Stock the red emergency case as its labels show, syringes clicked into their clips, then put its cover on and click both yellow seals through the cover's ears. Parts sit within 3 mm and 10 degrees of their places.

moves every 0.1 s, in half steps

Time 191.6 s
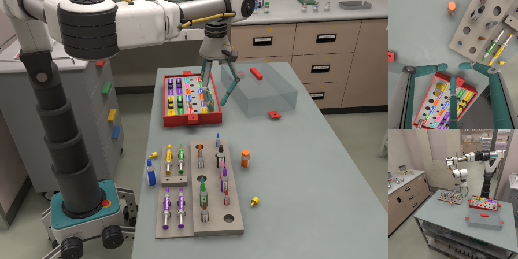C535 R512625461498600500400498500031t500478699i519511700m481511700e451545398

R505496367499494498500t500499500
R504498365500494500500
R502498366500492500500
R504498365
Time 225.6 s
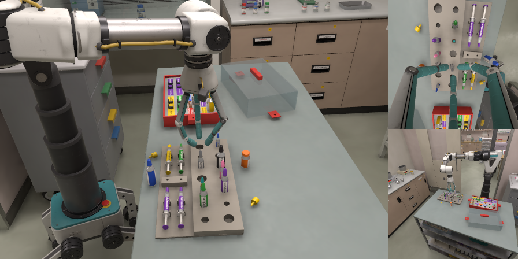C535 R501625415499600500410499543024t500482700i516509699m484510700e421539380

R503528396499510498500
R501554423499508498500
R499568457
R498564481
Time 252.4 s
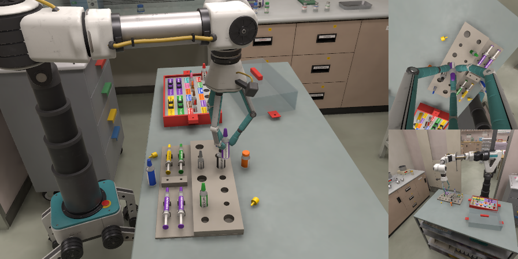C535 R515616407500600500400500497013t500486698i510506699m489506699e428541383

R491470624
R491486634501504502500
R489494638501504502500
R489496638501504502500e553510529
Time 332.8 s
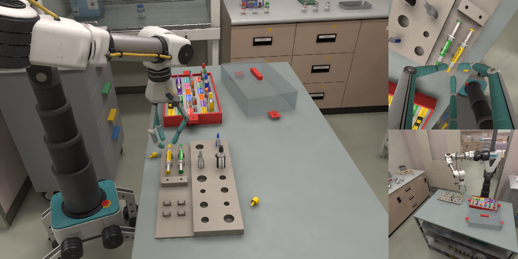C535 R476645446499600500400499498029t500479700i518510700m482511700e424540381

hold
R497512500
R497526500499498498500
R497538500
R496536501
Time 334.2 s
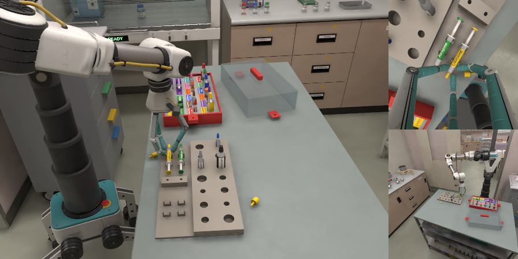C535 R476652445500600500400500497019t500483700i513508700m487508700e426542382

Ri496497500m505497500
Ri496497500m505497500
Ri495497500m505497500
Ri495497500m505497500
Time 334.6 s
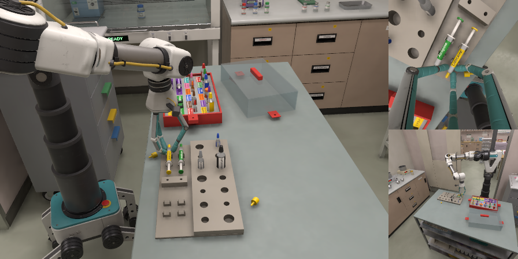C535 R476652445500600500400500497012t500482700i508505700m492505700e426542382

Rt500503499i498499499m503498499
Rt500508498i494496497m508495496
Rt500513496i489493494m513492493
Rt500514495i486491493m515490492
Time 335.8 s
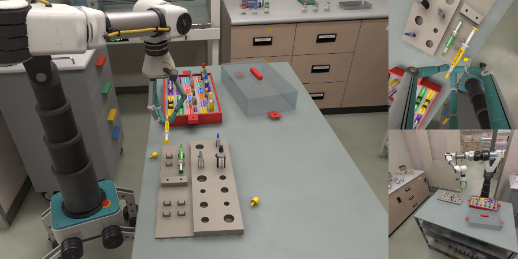C535 R476628452500600500400500497006t500484699i505504698m496504699e423538381

R493476620501498502500i495493497m506491496
R494494632e601564558
R494498635500498500500e606562570
R494498635500498500500e606554580
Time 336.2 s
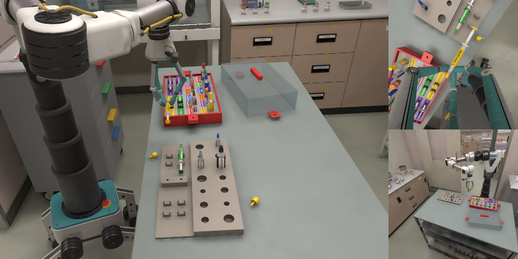C535 R475627474500600500400500496006t500484700i505504698m496504699e440549390

R491496634500498500500
R491498634
R491496634500498500500t500511496i495493498m505490497
R491498634
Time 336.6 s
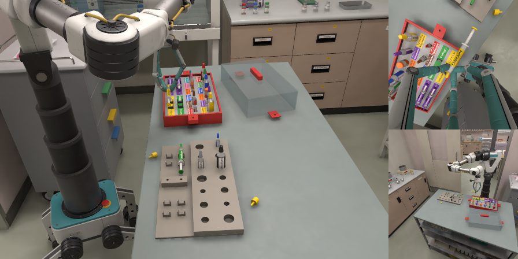C535 R474627494499600500400499495006t500484700i505504698m496503699e459559407

R493512620
R491540599
R493562566502498499500
R494568535i497493498m505491497e503528520
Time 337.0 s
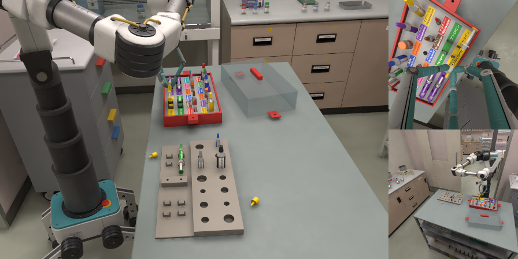C535 R474634513499600500400499494006t500483699i505503699m495503699e469567424

R496554511
R498530501500500500500
R497512500
hold
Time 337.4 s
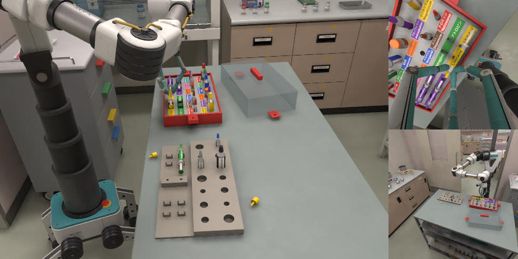C535 R474640513499600500400499494007t500483699i505503699m495503699e469569425

hold
hold
R496502501499500498500
R496508501496502498500
R496514501494502499500
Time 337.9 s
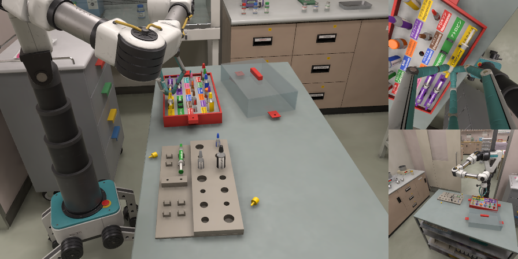C535 R474641513500600499400500494007t500483699i505503699m495503699e469569425

R497518502
R497520502497500500500
R497520502
hold
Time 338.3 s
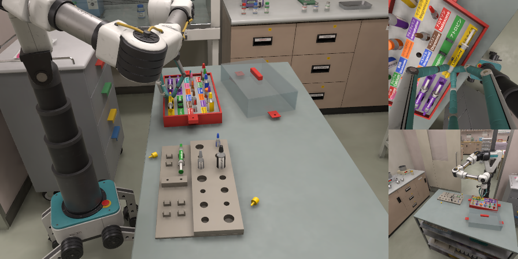C535 R473644513500600497400499495007t500483699i505503699m495503699e469571427

R498506501
hold
hold
hold
R497496500t500509498i497494498m503493498
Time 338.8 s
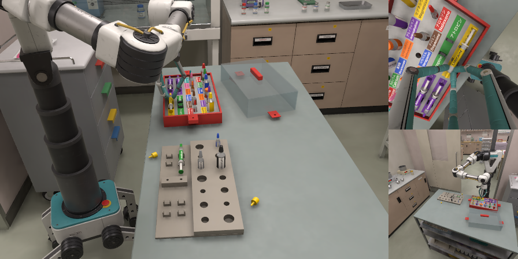C535 R474645513500600497400500495007t500483699i505503699m495503699e469571427

Rt500503499i499498499m501498499
R497494502t500499500i501500500m499500500
R497490502t500499500i501501500m499501500
R498478501t500499500i502501500m498501500
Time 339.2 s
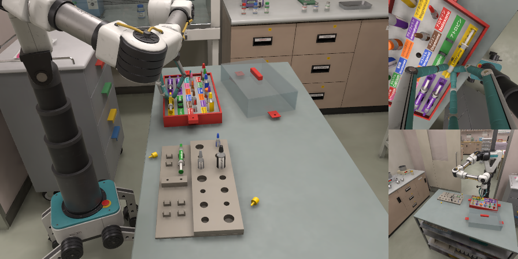C535 R473644513500600497400500495010t500481700i506504699m494504699e469571427

R499464496t500498500i503501500m497501500
R503462478502500499500t500495500i506503500m493503500
R505468461504498499500i508505500m491505500
R506480449t500499499
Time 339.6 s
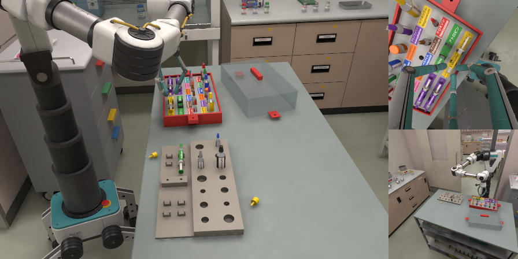C535 R474639509500600499400500494024t500476700i514508699m486508699e468568423

R507488451504498499500t500502499
R504496466t500504500i502501500
hold
hold
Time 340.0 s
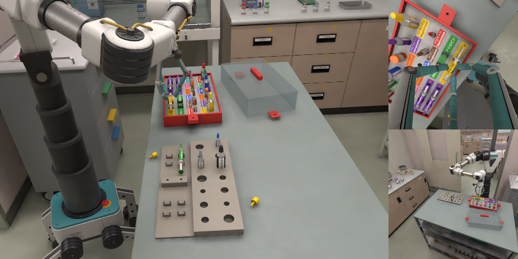C535 R475638503500600500400500493025t500480700i516510699m484510699e464566416

Rt500501500
hold
Rt500503500i499499500m502499500
R497498502t500505500i497498500m504497500
R497500502t500505500
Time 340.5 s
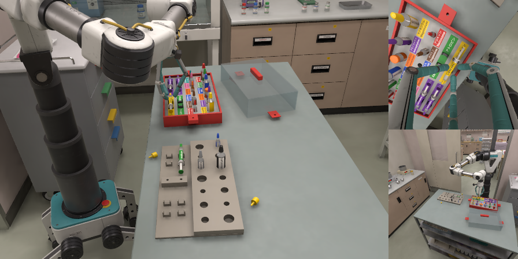C535 R475638503500600500400500494021t500484700i515509699m486509699e464566416

R497502502t500505500i497498500m504497500
R497504502t500505500i497498500m504498500
R498504504t500505500i497498500m504498500
R498504504501500502500t500505500i497498500m504498500
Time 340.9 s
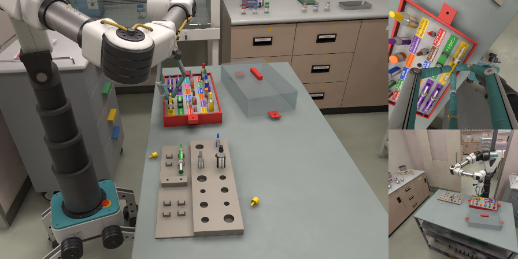C535 R475639504500600500400500494010t500490699i511507699m491505699e464566416

R497504502t500505500i497498500m504498500
R497504502t500505500i497498500m504498500
R497504502t500504500i497498500m504498500
R497508502i497498501m504497500
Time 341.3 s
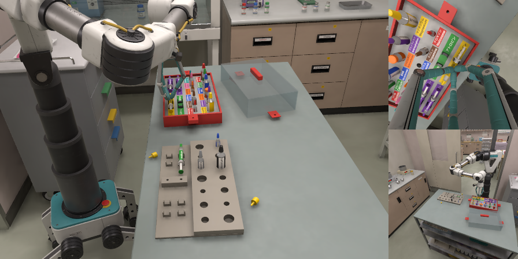C535 R476640504500600501400500494001t500495700i508504699m494504700e463566416

R497514502i496498501
R497522502i496498500
R497526502t500504498i496498498m505496498
R498530501t500507498i493496497m507495497
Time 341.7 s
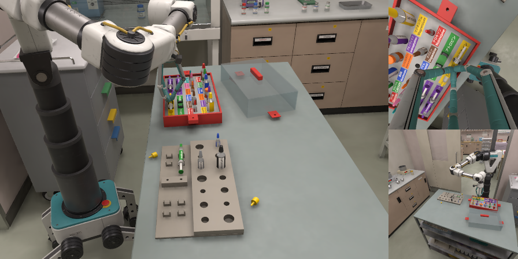C535 R475642504500600501400500493000t500495700i507503700m496503700e463567416

R498530501i493497498
R500530500498498501500t500510497i489495497m510493497
hold
hold
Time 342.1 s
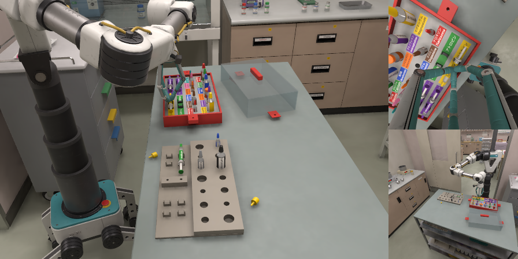C535 R475642504500600501400500493000t500496700i506504699m496504699e463568416

R497530500498500501500
hold
hold
R497510500t500509497m510493497
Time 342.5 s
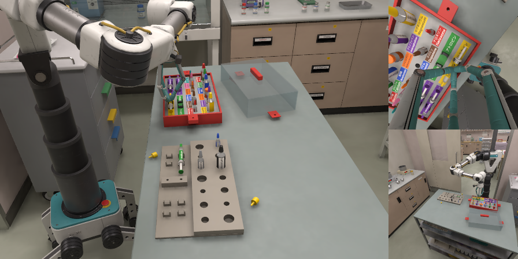C535 R475642504500600501400501493000t500496700i506504699m496504699e463568416

R498494501t500503498i495497498m505496498
R497484512t500493500i504502500m495502500
R496478524t500486500i510506500m488506500
R492480535t500487501i510506501
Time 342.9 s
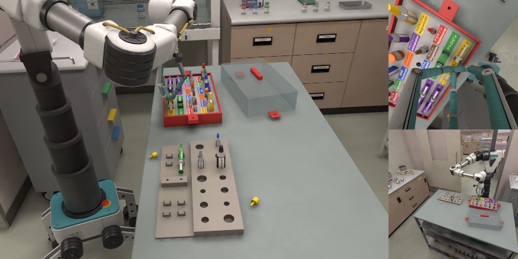C535 R475641506499600500400500493009t500489699i510506699m491505699e464568418

R490490539t500492500i507504501
R490502539
R490512533
R493524521m499500500
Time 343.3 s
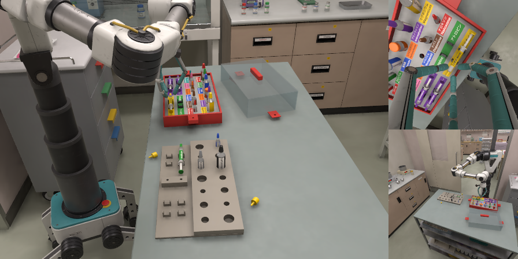C535 R474640512499600500400500493025t500481700i516509700m484510699e468570424

R496530511e498506501
R497524502
hold
hold
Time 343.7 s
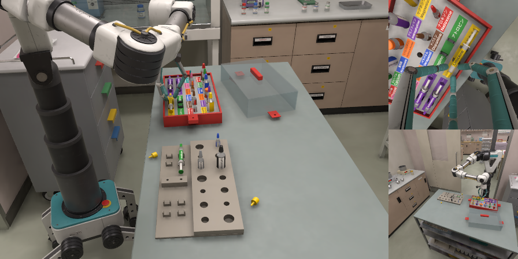C535 R474645513499600500400499493026t500481700i516509700m483510699e468571425

hold
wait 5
Rt500505500i495497500m504498500
hold
Rt500505500i495497500m504498500
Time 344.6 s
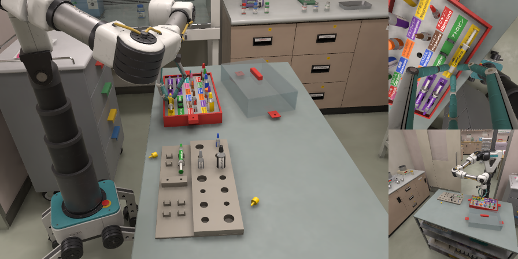C535 R474645513500600500400500493021t500483700i514508700m485509699e468571425

R496500501t500499500i495497500m504498500
Rt500499500i495497500
Ri495496499m504498500
R498498501i495496499m504498500
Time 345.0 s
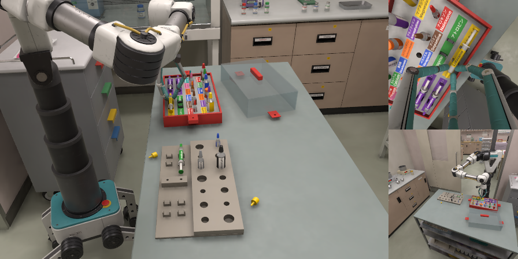C535 R474645513500600500400500493013t500483700i508505700m490506699e468571425

Ri495496499m504498500
Ri495496499m504498500
Rt500503499i497498498m501499499
Rt500505499i496497498m503498499
Ri495496498
R497496502m504497498
R497492502i496495498
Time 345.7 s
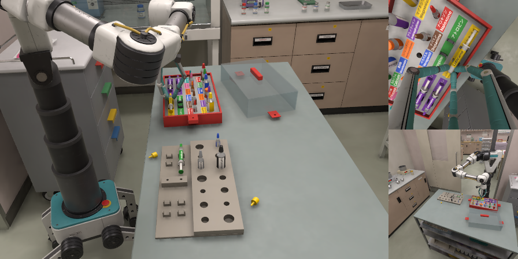C535 R474645513500600500400500493009t500484700i506505700m493505699e468571425

R497490502
hold
Rm502497499
hold
